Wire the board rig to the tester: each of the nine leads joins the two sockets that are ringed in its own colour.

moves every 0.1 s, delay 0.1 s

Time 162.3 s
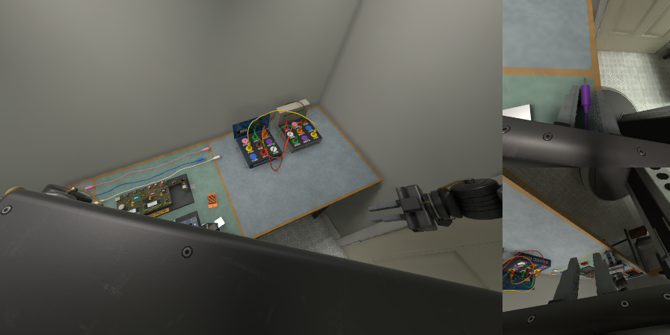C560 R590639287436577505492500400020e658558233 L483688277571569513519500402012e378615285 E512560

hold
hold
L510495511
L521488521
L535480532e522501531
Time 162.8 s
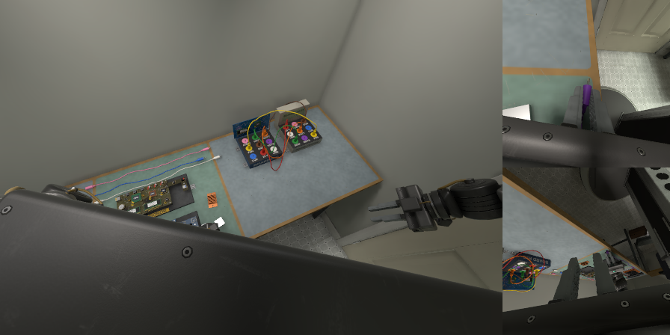C560 R590639288436577505492500400020e658558233 L485687279571569514519500402009e380615288 E512560

L541477537e529499538
L547477541e536498543
L550479543e542497544
L553481543499499500500e548495544
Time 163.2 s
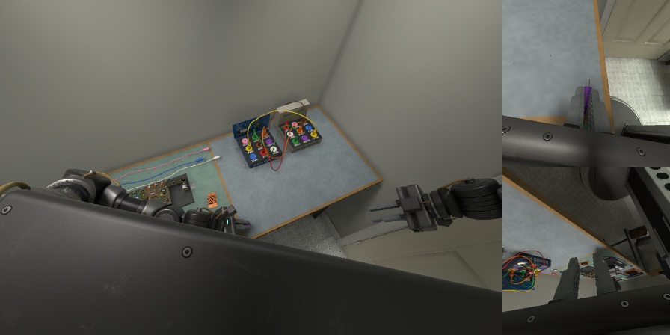C560 R590639287436577505492500400020e658558232 L501679293571569514519500402010e393615303 E512560

L555481542497497499500e552493541
L557480540492491497500
L557478538486485495500
L558474536481478491500
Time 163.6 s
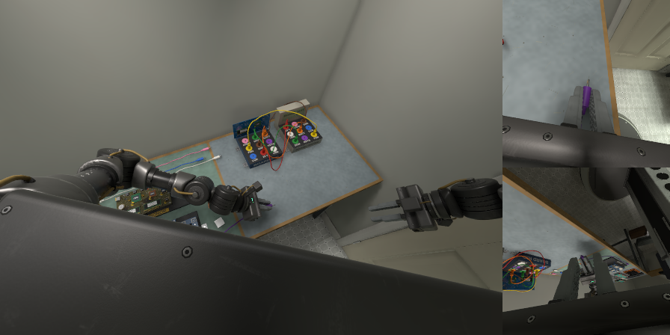C560 R590639287436577505492500400020e658558232 L523671309571569514526493404011e413612316 E512560

L557470534478474488500
L555465532474470485500
L553459531471469483500
L550456530468468482500
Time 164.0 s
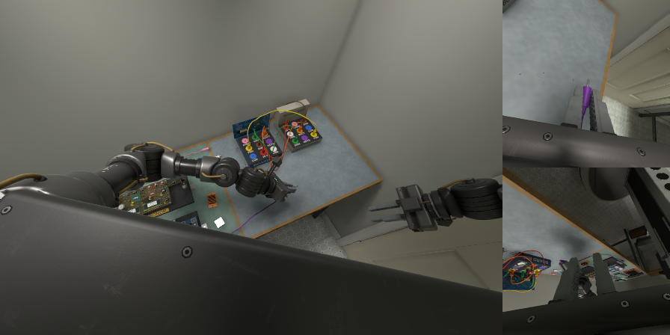C560 R590639287436577505492500400020e658558232 L545659323576562520552459425011e429615318 E512560

L546455529465468481500
L539455529462469480500
L532457529461470480500
L523460529460470481500
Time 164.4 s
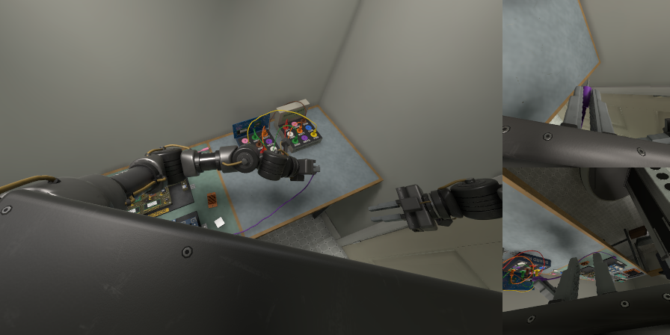C560 R590639287436577505492500400020e658558232 L562642334581552525557421479011e442617316 E512560

L514465529459470482500
L503471530460468483500
L494476532461466484500
L483482533461463485500
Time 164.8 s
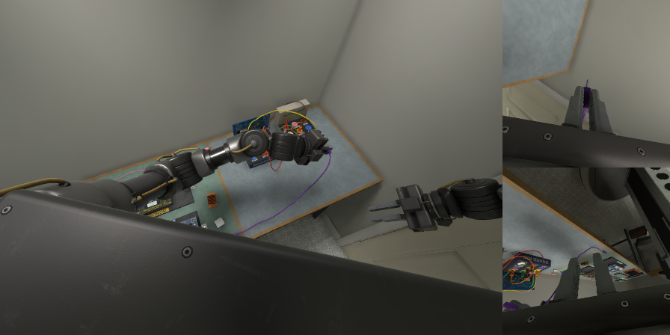C560 R590639287436577505492500400020e658558232 L566629345581548532532416544011e450620311 E512560

L475487534463462485500
L466494535465459485500
L459501537467457485500
L453508538469455485500
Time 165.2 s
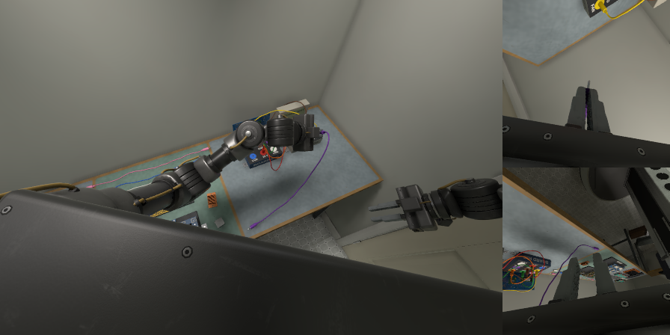C560 R590639287436577505492500400020e658558232 L556625359571552547483448583004e454626302 E512560

L450514538472454486500
L450521536476455487500
L452527536480455488500
L456536535484457490500
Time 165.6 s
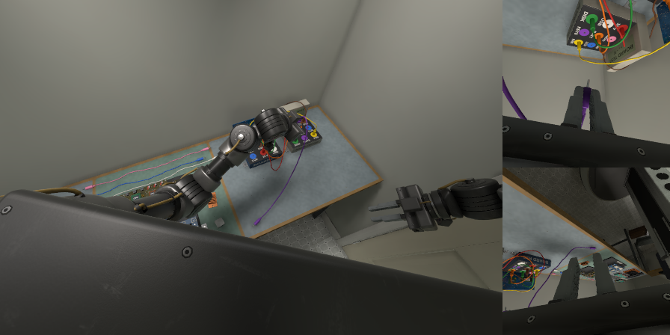C560 R590639287436577505492500400020e658558233 L538631373548562562429486569011e452628299 E512560

L460543534487459493500
L467553529491465496500
L476556522494472499500e504491512
L486553513497483501500e508496504
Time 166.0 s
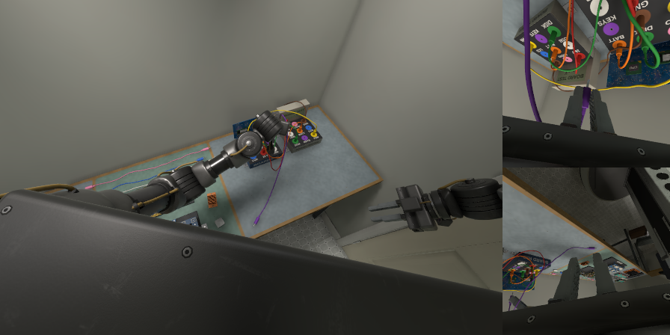C560 R590639287436577505492500400020e658558232 L524649385520570569403502526012e450625306 E512560

L493545506498493502500e509500498
L498537501
L499530499499500501500
L500518499
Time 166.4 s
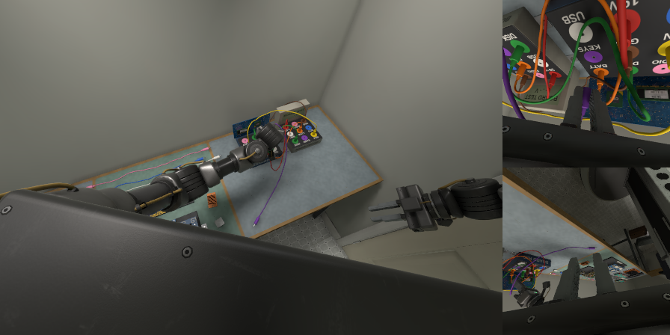C560 R590639287436577505492500400020e658558232 L521666388511572569401501515012e453625304 E512560

hold
hold
hold
hold
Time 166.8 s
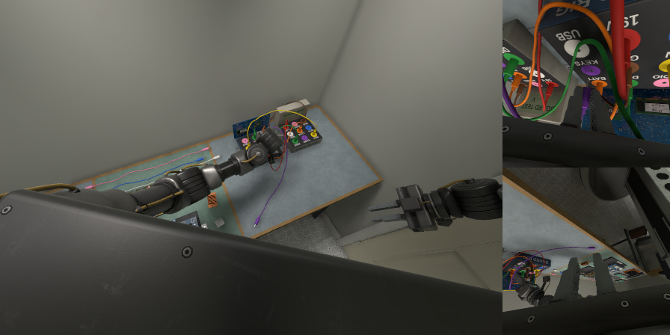C560 R590639287436577505492500400020e658558232 L521669388511572569401501515012e454625304 E512560

hold
hold
hold
L499502502
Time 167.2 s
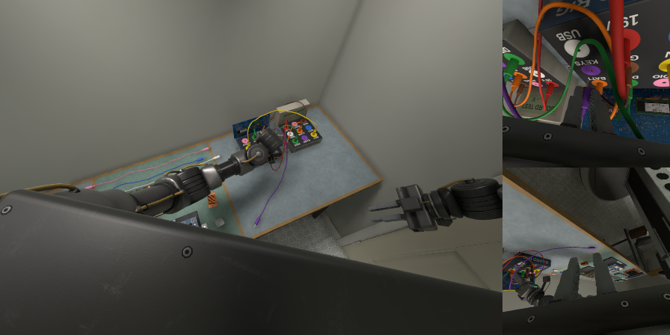C560 R590639287436577505492500400020e658558232 L521669388511572569401501515012e454625304 E512560

L498504504
L498508504
L499511502
L499511500
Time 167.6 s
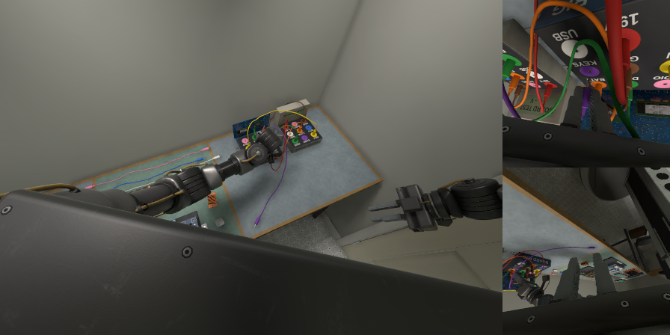C560 R590639287436577505492500400020e658558232 L521671389511572569401501515012e454625304 E512560

L499510499
L500510499
L500513500
L499517500
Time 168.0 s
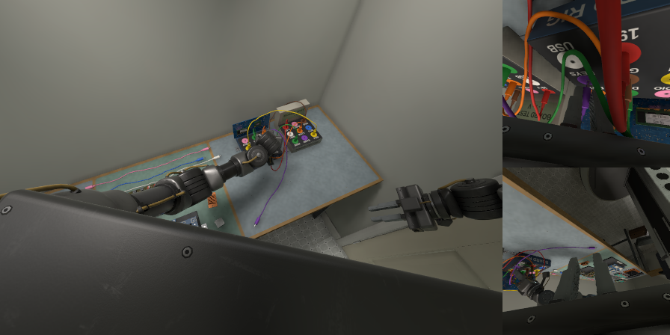C560 R590639287436577505492500400020e658558233 L521675389511572569401501515012e455625303 E512560

L499523500
L499525500
L499523501
L499510501
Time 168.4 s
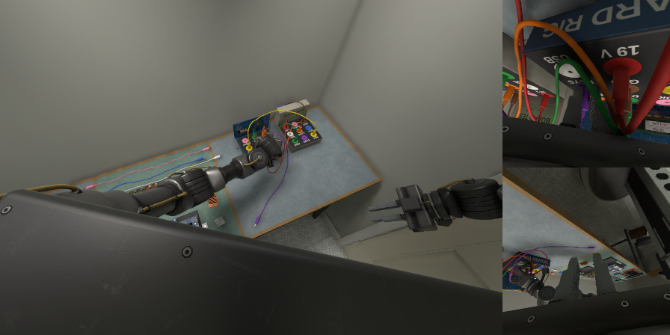C560 R590639288436577505492501400020e658558234 L521678390511570570401501515012e457625304 E512560

L499503501
L500499501
L500498501
hold
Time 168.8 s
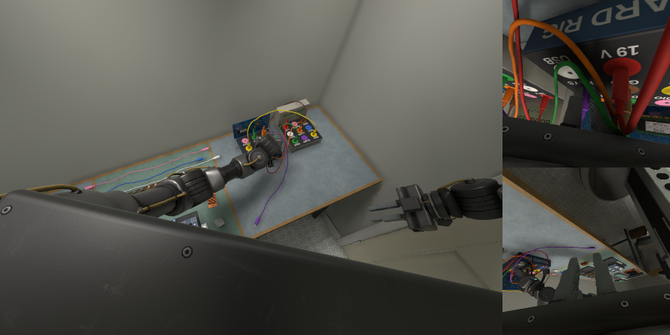C560 R590639287436577505492500400020e658558232 L521677388511572568401500515012e456626302 E512560

hold
hold
hold
L500505501
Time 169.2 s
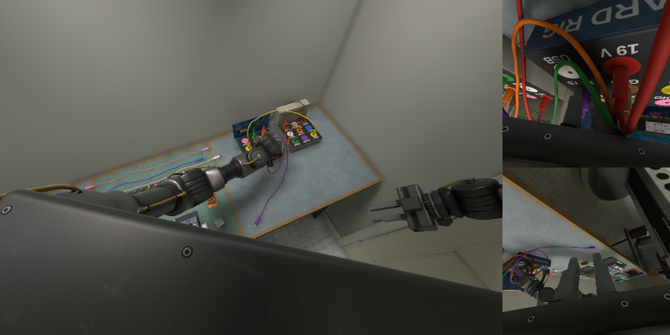C560 R590639287436577505492500400020e658558232 L521677388511572568401500515012e456626302 E512560

L500512501
L500517501
L499521501
L499525501
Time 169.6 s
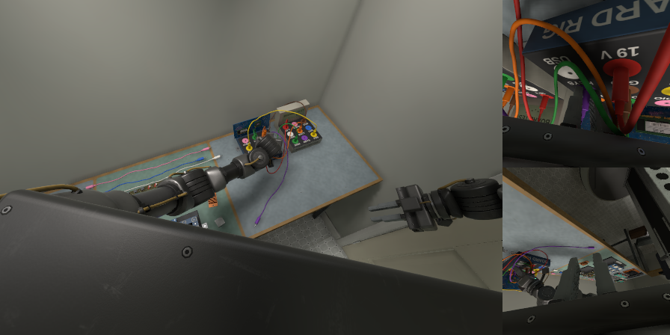C560 R590639288436577506492501400020e659558234 L521678390511571570401501515012e458625304 E512560

L499526501
L499516501
L499505501
L499501501
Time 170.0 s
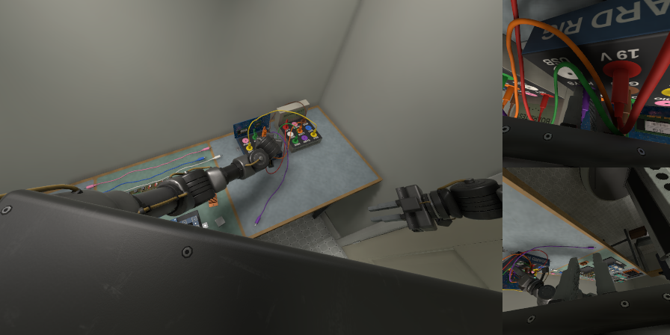C560 R590639288436577505492501400020e659558234 L521678390511570571401501515012e457626304 E512560

L500500501
hold
hold
hold
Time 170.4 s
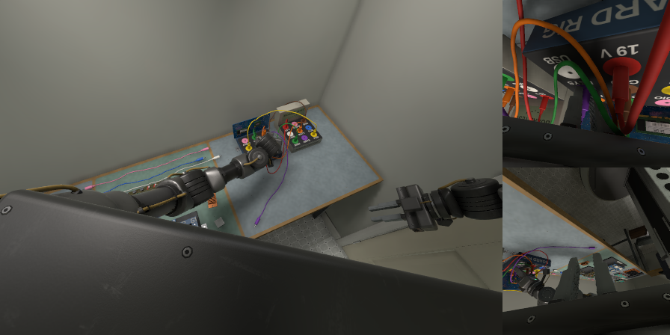C560 R590639288436577505492500400020e658558233 L521677389511572569401501515012e457626303 E512560

L500499501
hold
L500499501500501500510
L500499501501500500504
hold
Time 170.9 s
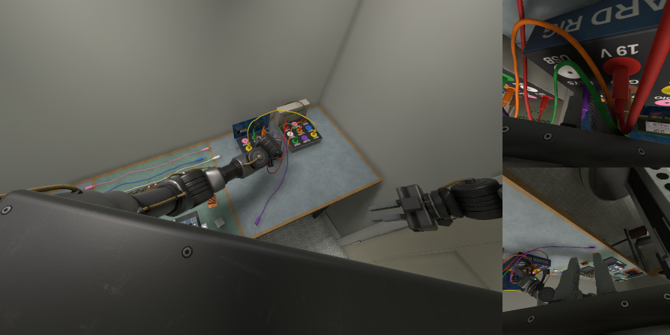C560 R590639287436577505492500400020e658558233 L521677389511572568401500516012e456626302 E512560

hold
L499499500
L499495500
L499494500500501500484
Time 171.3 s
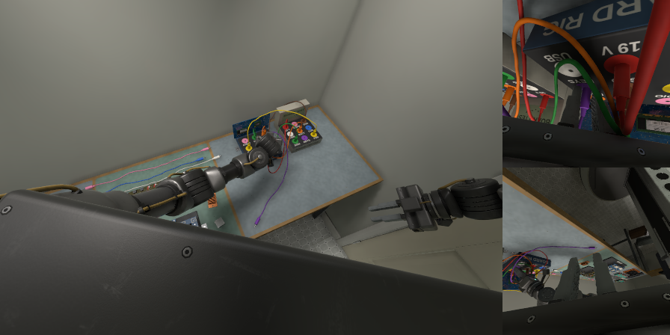C560 R590639287436577505492500400020e658558232 L521677389511572569401500515016e456626302 E512560

L500495500
L500496500500500500500
hold
hold
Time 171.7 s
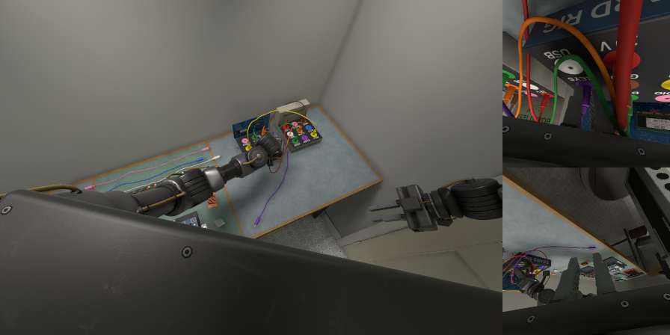C560 R590639287436577505492500400020e658558232 L521676388511572568401500516012e456626302 E512560

L500497500
L500502500
L500509500e501499501
L500515500
L499518500
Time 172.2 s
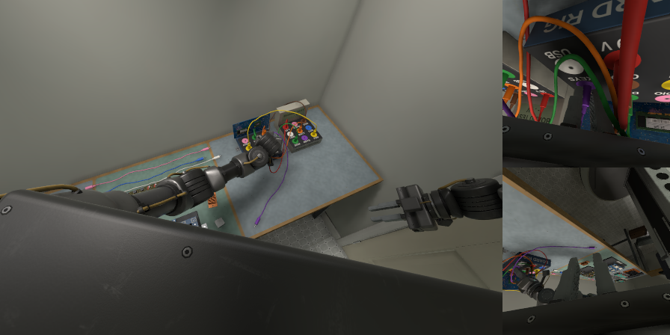C560 R590639288436577505492500400020e658558233 L521676390511571569401500515012e456625304 E512560

L499513500
L499504500
L499499500
L499496500
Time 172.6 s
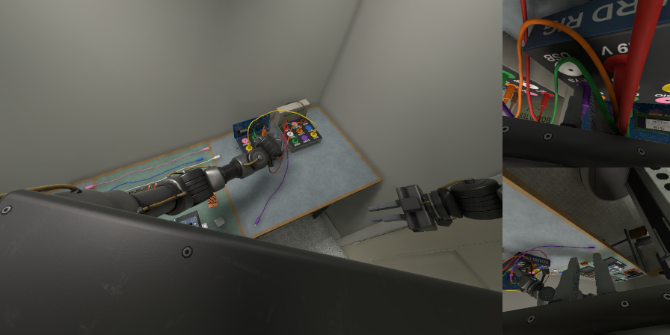C560 R590639287436577505492500400020e658558233 L521677389511571570401500515012e455626303 E512560

hold
hold
hold
hold
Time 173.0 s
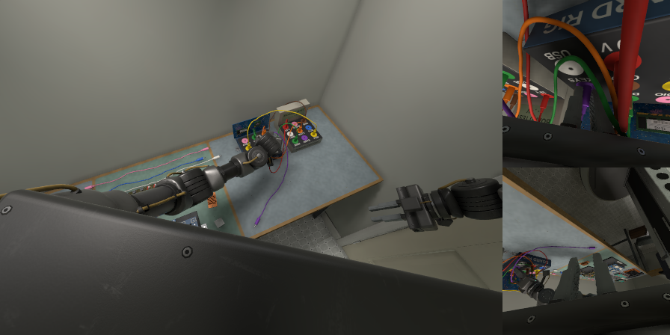C560 R590639287436577505492500400020e658558232 L521676389511572568401500516012e455625303 E512560

L500496500501500500510
L500496500501500500506
hold
hold
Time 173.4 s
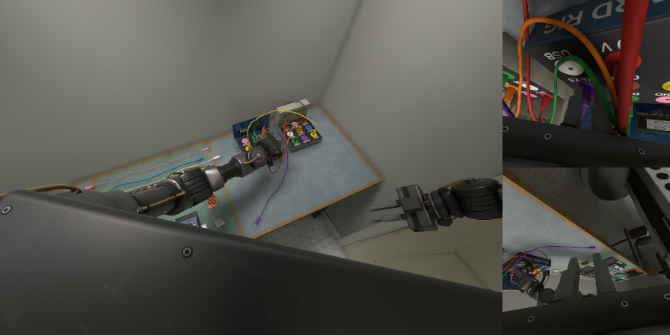C560 R590639287436577505492500400020e658558232 L521675389511572569401501516018e456625303 E512560

R497501500500499500506 L498501498
R485502502500494499500 L498499497
R469503504500488499500 L498496494
R453504507500483498500 L498492491
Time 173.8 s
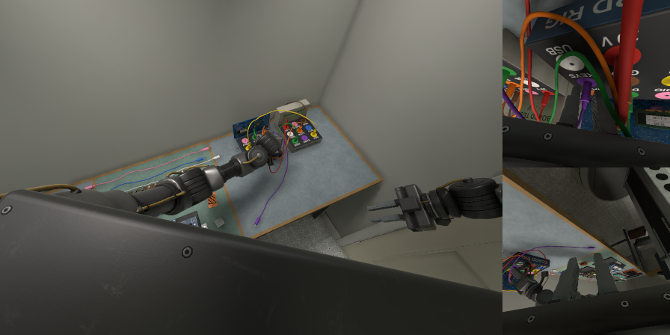C560 R586640288436577502497500400026e657560238 L520675388511572569401500516018e454626303 E512560

R442506509500482499500 L497486489
R437508509500483499500 L497471489500502501500
R435510508499484500500e468519570 L496455489502505503500
R435512508500484500500e462520568 L490444489507516510500
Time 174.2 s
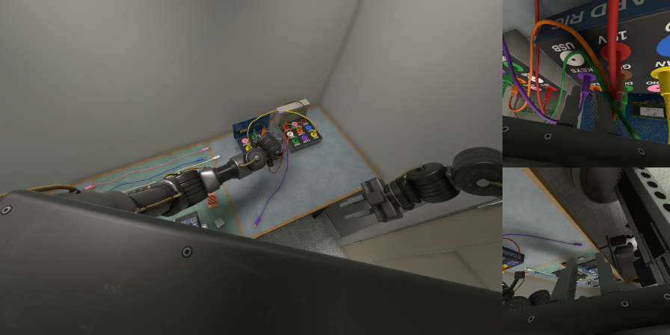C560 R564642291438578487520500402026e648567263 L520667384512572569402499517018e449626303 E512560

R436514508500485501500e456521564 L483444487512528518500
R437517508500486501500e451521559 L475452486518536525500
R438519508499486501500e446522554 L471460486522540529503
R440524508499486501500e442524548 L468470486524540532500
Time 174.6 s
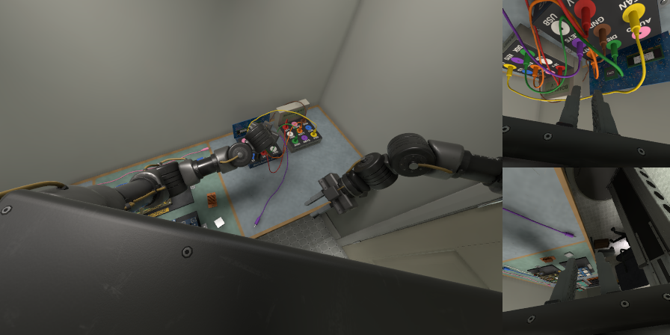C560 R540648294441577475539500408026e630575287 L513647379521563575418470548018e426620312 E512560

R443529508499486502500 L467476486524539533500
R449537507500487502500 L466481485525537534500
R457543506500489502500 L465484485525535535500
R470546504500493502500 L464487485525534536500
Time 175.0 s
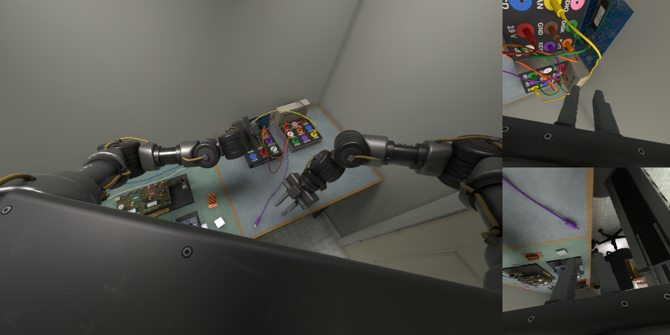C560 R519660297446575463556499417026e607585301 L501637373536550579471426560021e402602321 E512560

R483546503 L464488484524533536500
R493540501501499500500 L464490483524533537500e455463495
R498531500 L465491482524532537500e456463491
R500518500 L464494482523533538500
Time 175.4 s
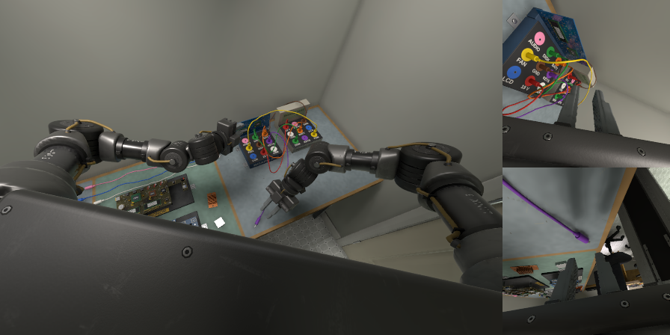C560 R512677298447574460560500420026e597594301 L487633367547545576533411532021e385588319 E512560

L465496482522533538500
L464498482520535538500
L465499481519536537500
L464501480518539536500
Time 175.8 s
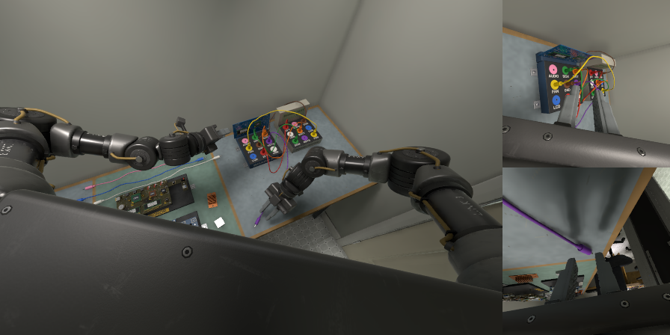C560 R512680298447575460560500420026e596595301 L473632360556550566577438483021e369573313 E512560

L465504480516541535500
L465507480514544533500
L465510480512546531500e484467487
L468516482508542525500
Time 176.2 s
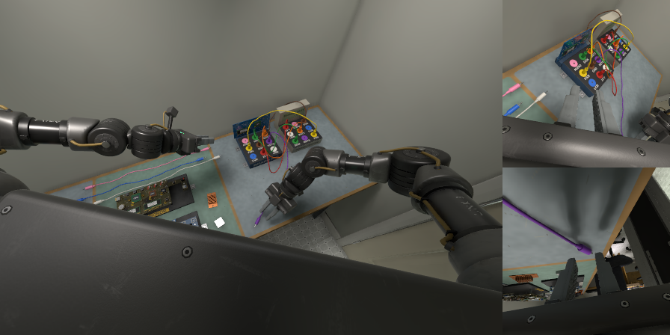C560 R512680298447575460560500420026e596595301 L459633352561565546570483431021e360560305 E512560

L474519486504534519500
L485516492501520511500
L494507497
L499501500499502501500
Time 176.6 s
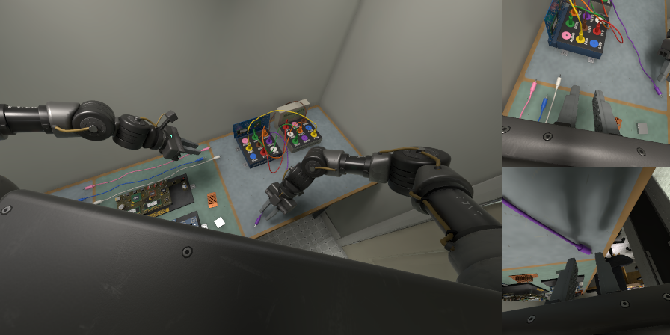C560 R512680298447575460560500420026e596595300 L450639347559576526540500408021e359557305 E512560

L500499500
L501499500500500500500
hold
R499501499
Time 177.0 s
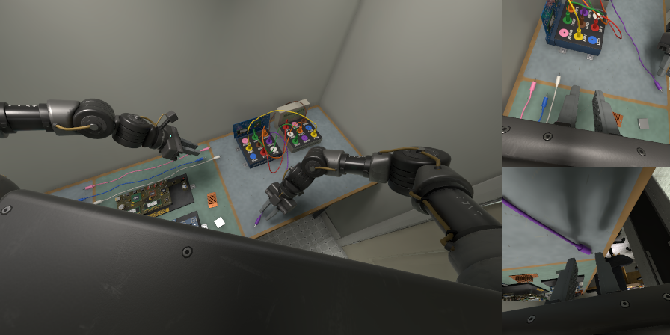C560 R512680298447575460560500420026e596595301 L450639347559576525539500408021e359557305 E512560

R493507495
R487513490
R484517488 L500500500
R486516490
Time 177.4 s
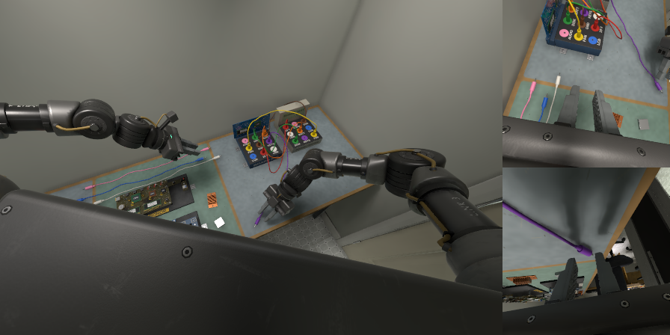C560 R509683296447575460560500420026e592599300 L450639347559576525539500408021e359557305 E512560

R491514493
R496510497
R499506499
hold
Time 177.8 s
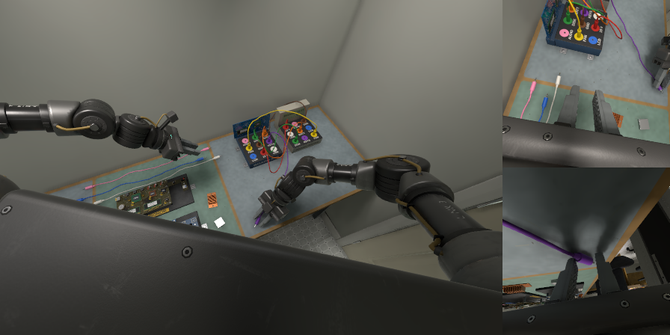C560 R505688293447575460560500420027e590601299 L450639347559576525539500408021e360557305 E512560

hold
R500501499500500500473
hold
hold
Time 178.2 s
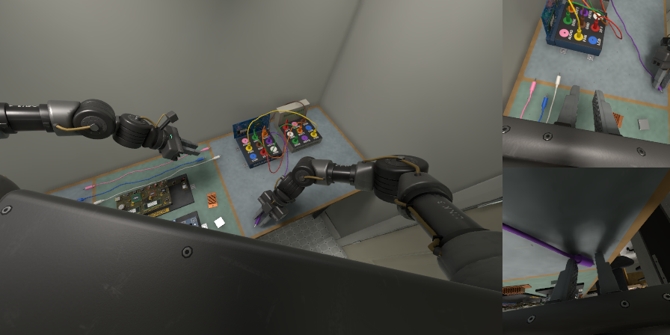C560 R505688293447575460560500420012e590601299 L450639347559576525539500408021e359557305 E512560

hold
hold
hold
hold
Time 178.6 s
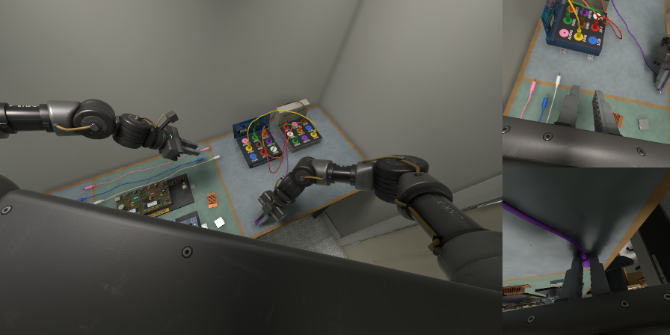C560 R506688293447575460560500420012e590601299 L450639347559576525539500408021e359557305 E512560

hold
R498486504
R497469507500501500500
R497451513498505498500
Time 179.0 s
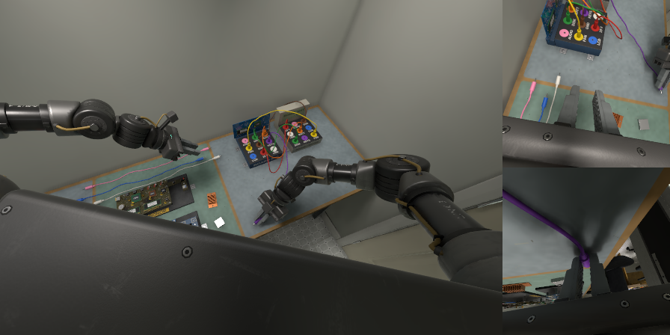C560 R505683295446575461559500420012e591599300 L450639347559576525539500408021e359557305 E512560

R499443515495512495500
R502439521491523490500
R505441525487532487500
R510447531484540486500
